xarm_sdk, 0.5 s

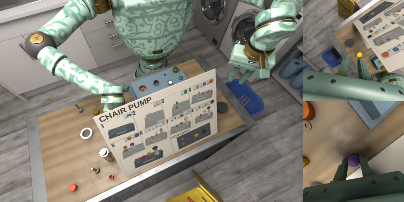R 494 -243 30, 0 0 -100, 32 95 0, 32. L 540 185 256, 0 -1 -100, -55 -84 1, 24. Base. Camera 817 -162 729, -48 8 -87, 22 98 -3
right.set_servo_cartesian([494.0, -242.8, 30.0, 179.8, 0.1, 161.6])
right.set_gripper_position(246)
left.set_servo_cartesian([540.3, 185.3, 255.5, 179.7, -0.2, -33.4])
left.set_gripper_position(183)
base.move(0.0, 0.0, 0.0)

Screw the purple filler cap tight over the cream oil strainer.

right.set_servo_cartesian([479.3, -231.5, 63.9, 179.8, 0.1, 169.1])
right.set_gripper_position(208)
left.set_servo_cartesian([540.5, 185.4, 255.5, 179.7, -0.2, -33.4])
base.move(-0.1, -0.1, 0.0)
